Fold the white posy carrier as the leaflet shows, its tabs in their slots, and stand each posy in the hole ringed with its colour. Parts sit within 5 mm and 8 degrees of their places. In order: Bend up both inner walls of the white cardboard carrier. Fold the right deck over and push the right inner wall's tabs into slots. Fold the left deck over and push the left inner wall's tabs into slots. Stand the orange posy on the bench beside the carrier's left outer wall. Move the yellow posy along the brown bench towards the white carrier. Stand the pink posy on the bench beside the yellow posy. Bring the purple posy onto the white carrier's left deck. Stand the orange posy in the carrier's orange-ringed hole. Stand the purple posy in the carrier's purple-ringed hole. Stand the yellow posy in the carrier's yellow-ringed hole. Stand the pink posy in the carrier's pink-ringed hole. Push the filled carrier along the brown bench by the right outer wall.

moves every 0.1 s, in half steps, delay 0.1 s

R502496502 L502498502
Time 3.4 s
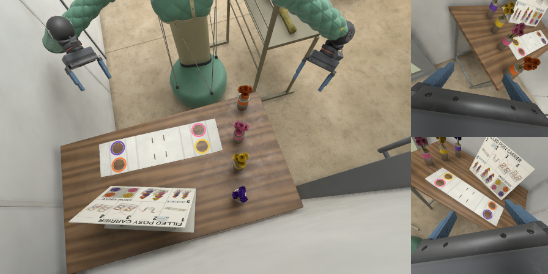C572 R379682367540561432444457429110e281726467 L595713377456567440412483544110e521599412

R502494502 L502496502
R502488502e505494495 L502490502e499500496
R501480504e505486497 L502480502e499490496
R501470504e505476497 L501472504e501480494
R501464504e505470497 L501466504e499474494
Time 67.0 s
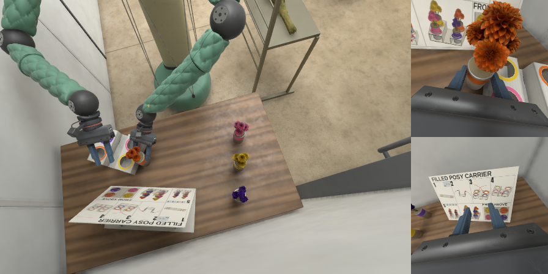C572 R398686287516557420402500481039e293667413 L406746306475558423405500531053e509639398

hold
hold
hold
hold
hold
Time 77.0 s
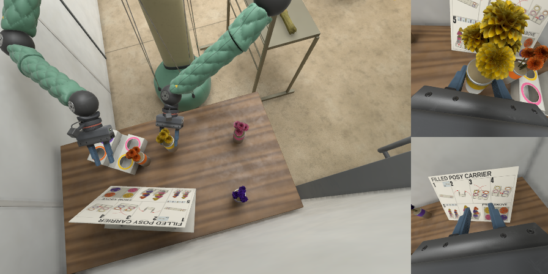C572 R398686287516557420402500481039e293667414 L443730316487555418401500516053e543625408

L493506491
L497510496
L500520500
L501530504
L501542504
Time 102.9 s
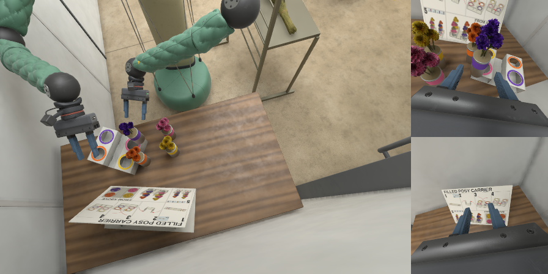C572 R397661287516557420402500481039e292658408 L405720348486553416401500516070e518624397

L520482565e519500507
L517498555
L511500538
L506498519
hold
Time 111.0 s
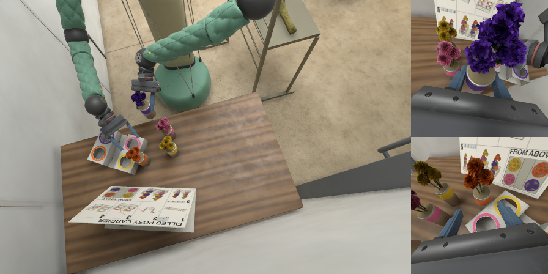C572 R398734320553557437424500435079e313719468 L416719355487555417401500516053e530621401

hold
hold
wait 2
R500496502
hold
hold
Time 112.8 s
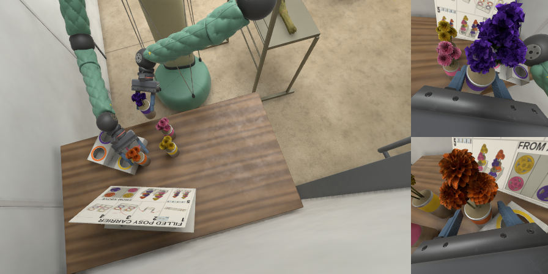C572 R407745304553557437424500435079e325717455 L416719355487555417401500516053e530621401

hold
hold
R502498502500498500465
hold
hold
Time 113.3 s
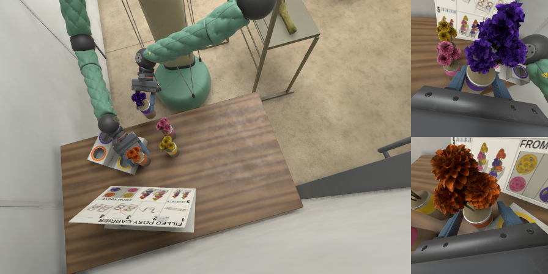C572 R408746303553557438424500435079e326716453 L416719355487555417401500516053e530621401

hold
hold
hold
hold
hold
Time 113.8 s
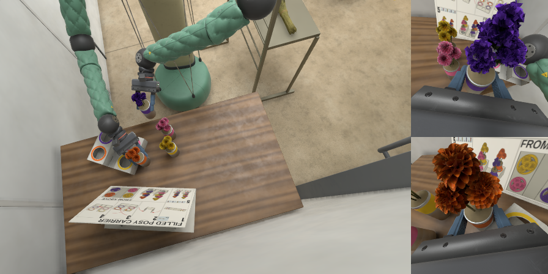C572 R408746303554557438424500435053e326716453 L416719355487555417401500516053e530621401

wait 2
R502488502
R502478502
R502464502
R502454502
R502438502e511492481
R502428502e511492479
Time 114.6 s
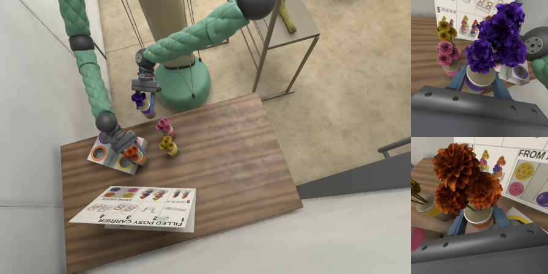C572 R408740303554557438424500435053e325715452 L416719355487555417401500516053e530621401

R504438503e507490477
R504458503e505490478
R502474500e507492481
R502482500e506494483
R502490502e506494487
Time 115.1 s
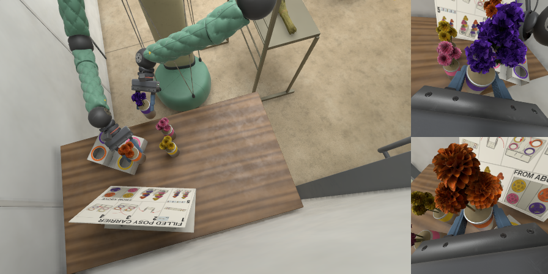C572 R408727303554557438424500435053e325714451 L416719355487555417401500516053e530621401

hold
hold
hold
R485494506500502500500
R465490507
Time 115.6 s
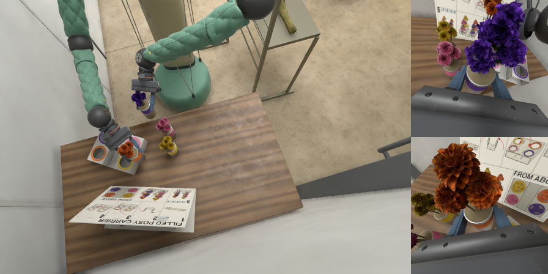C572 R408726303554557438424500435053e325714450 L416719355487555417401500516053e530621401

R436486512500504500500
R413484515500504500500
R407488518500504500500
R407488518500504500500
R407494518500504500500
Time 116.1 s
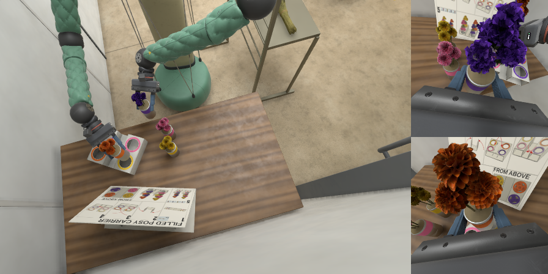C572 R387723306551557436422500438053e312713456 L416719355487555417401500516053e530621401

R407498516500506500500e455492522
R405504516500506500500e458492525
R409510518500504500500
R417508515498504502500
R434508511498504502500
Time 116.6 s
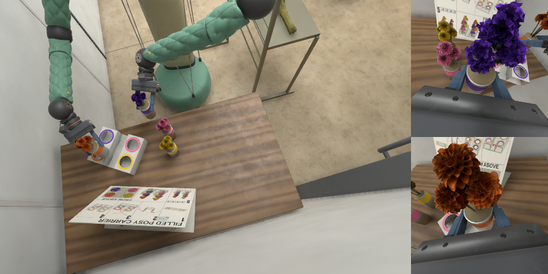C572 R361725310548557434419500441053e296710466 L416719355487555417401500516053e530621401

R448508511500504500500
R465504507
R481500506
R492498503
hold
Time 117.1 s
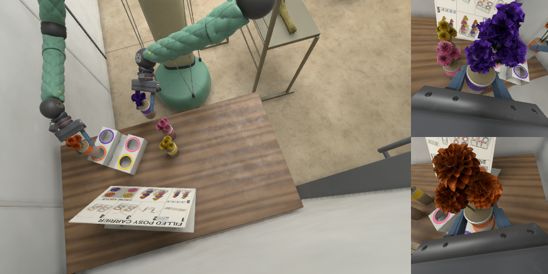C572 R351727312547557432418500443053e289708470 L416719355487555417401500516053e530621401

hold
R501496504
hold
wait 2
R508500499
R515504494
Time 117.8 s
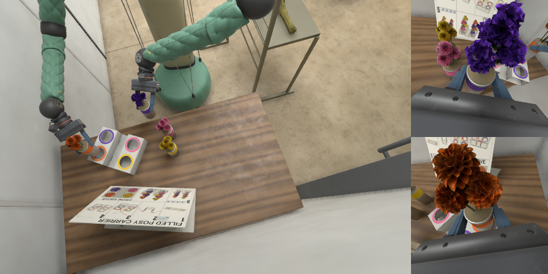C572 R350728312547557432418500443053e289708471 L416719355487555417401500516053e530621401

R513508496
R508512499
R504518501
R502528502
R502542502
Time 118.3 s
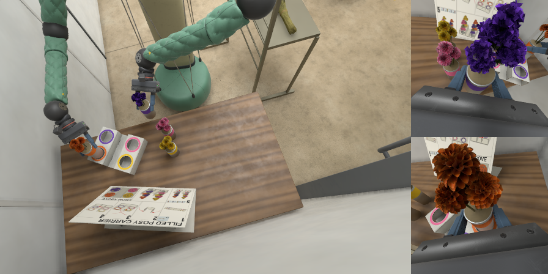C572 R352732311547557433418500443053e291709470 L416719355487555417401500516053e530621401

R502550502
R502546502
R501534504
R501522504
R502510502500500500517
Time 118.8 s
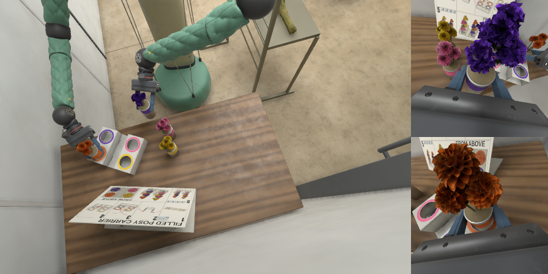C572 R352744310547557432418500443053e293711471 L416719355487555417401500516053e530621401

R502502502
hold
hold
hold
hold
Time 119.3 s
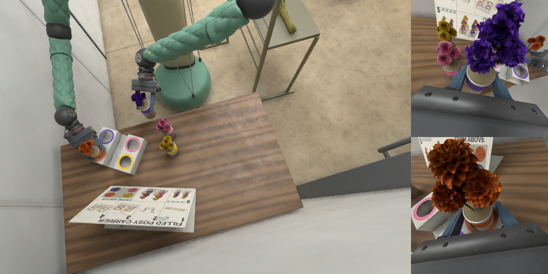C572 R352746311547557433418500443070e294711471 L416719355487555417401500516053e530621401

hold
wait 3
R501496504
hold
hold
hold
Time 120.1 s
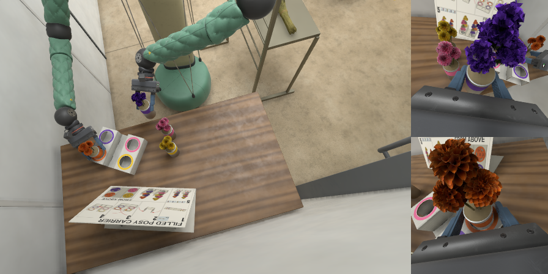C572 R352746311547557433418500443070e294711471 L416719355487555417401500516053e530621401

R492484517e502502502 L502486502
R479470534 L498476502
R465454554 L478474495500502500500
R457448563500498502505 L455480488500504500500
R460468555503486506500 L430494477498508500500e439502476
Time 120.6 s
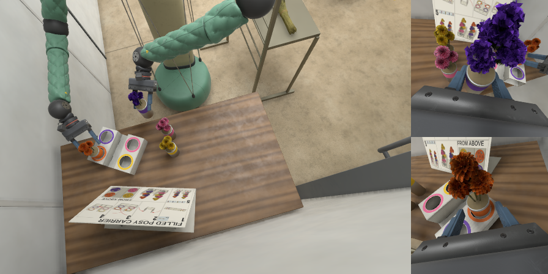C572 R346739319547557432418500443070e289710477 L413715354486555418401500517053e529619400

R473494537507474509512 L415510469498510500500e425510474
R479512521509468509500 L408520466500510500500
R484524514509466511506 L410522466500508500500
R488528511509466511500 L411522470500510502500
R492528513509468511507 L413520472500510502500e417524487
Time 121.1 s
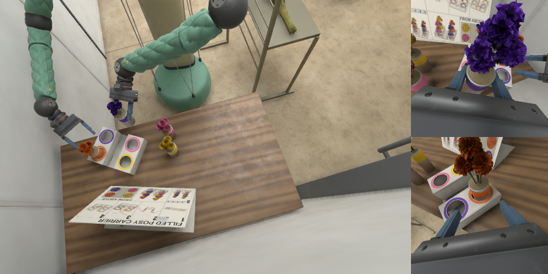C572 R339741327556566450435497424088e274700477 L389720344479555419403500525053e510622394

R494530513509468511500 L413520472500510500500e411522488
R494530511508466513505 L413518472500510500500e414526493
R497534510508466513500 L421518475500508500500e418524495
R499534508509470511500 L434516479500506500500
R501536506505478507500 L453510486500504502500
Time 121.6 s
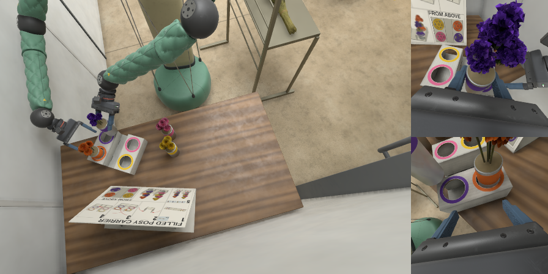C572 R337750329560574472460498409100e272694467 L367726337473555421405500532053e488628391

R501536504503486504500 L469504490
R503532506 L482500496
R503522504 L492498501
R502514502
R502506500
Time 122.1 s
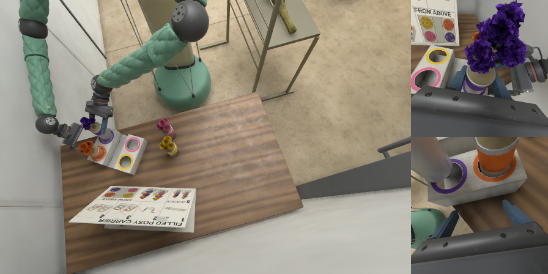C572 R337761330561577481470500404100e275695462 L358728334471555421406499534053e481630391

L502498502
R502498502
hold
hold
L496500497
L493504491
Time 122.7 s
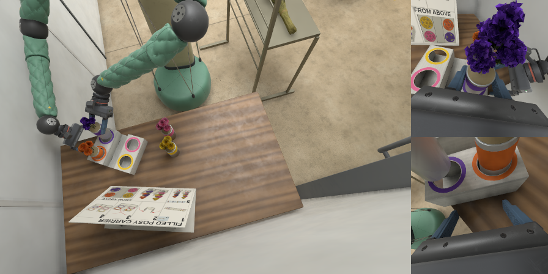C572 R337762329560577481470500405100e276695462 L358728334471555421406500534053e480631391

L493508493
L499512496
L500520500
R502496502 L502528502
L504540503
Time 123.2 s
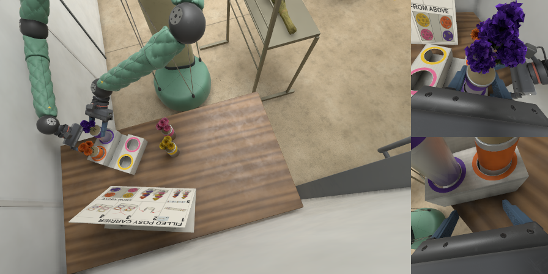C572 R337762329560577481470500405100e276695462 L356733332471555421406500534053e478634392

L504550503
L502546502
L501538504e474530511
L501520504
L501510504500500500517
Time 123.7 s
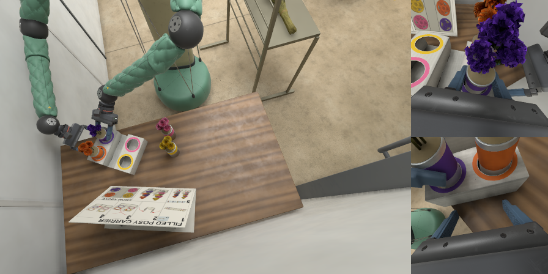C572 R337762329560577481470500405100e276695462 L356745331471555421406499534053e475642395

L501508504
hold
hold
hold
hold
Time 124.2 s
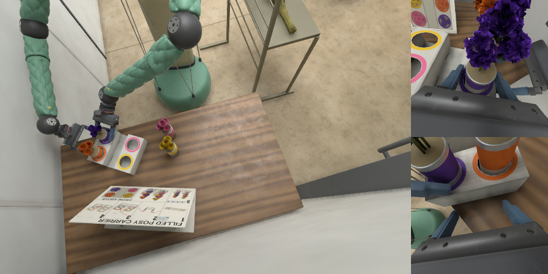C572 R337762329560577481470500405100e276695462 L356747332471555421406499534070e474644395

hold
hold
L510484519
L517470539
L532452551500502500500
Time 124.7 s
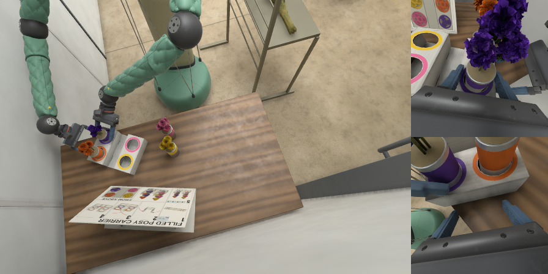C572 R337762329560577481470500405100e276695462 L357746333471555421406500534070e475643395

L545438552500506500500
L560428536500514500500
L568428519500520498500
L573430500500524498500e582422493
L572434487500524500500e581422499
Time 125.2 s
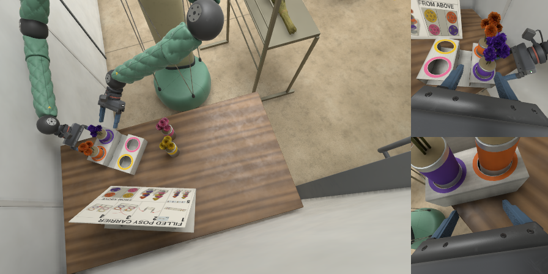C572 R338761329560577481470500405100e276695462 L370730343464555424410500543070e495629392

L577438480500524500500e586430507
L580444478500524500500e583436513
L588450477500526500500
L589462480500526500500
L594476476500524500500
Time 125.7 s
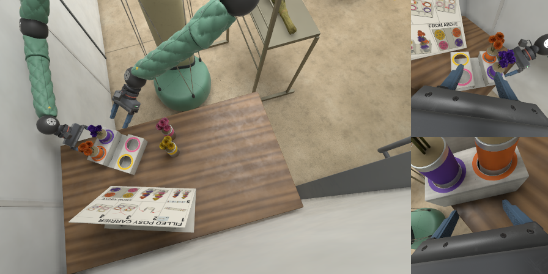C572 R337762329560577481470500405100e276695462 L391714338448555435422500562070e520609395

L596486476502524500503
L600492475502524498500
L594496476500524500505
L594496476500524500500
L600498477500524500500
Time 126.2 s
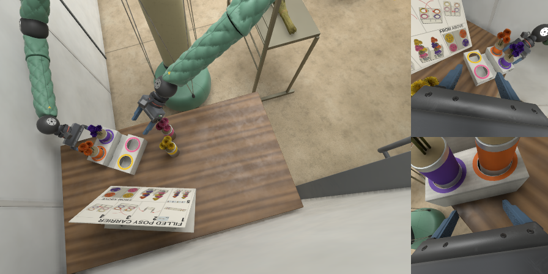C572 R337761329560577481470500405100e276695462 L417711331435556449438500579075e544605406

L598496479500524500500
L600498479500524500505
L598498477500524500500
L598502477500524500500
L591512480500524500500e515542520
